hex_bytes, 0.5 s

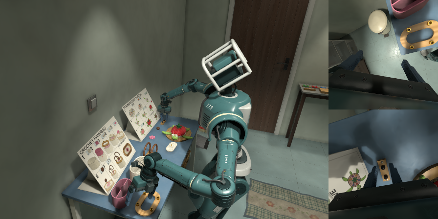R 15 971 1770, 0 100 2, 94 1 -35, 33. L -97 814 742, -29 95 -10, 76 30 58, 110. Base. Camera 1003, 1 45 90, 100 -2 0

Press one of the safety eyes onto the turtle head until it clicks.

7FD8048337FA80C7FFB3A800800800800800800000800800800
